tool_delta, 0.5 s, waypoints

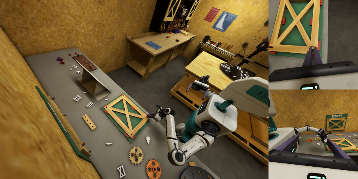R 676 543 526, -65 16 -75, -71 21 67, 128. L 331 859 428, -39 89 23, 52 0 85, 9. Base. Camera 930, 16 74 66, 98 -21 0

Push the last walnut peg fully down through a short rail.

R500500500500500500500 L496500509500500500491
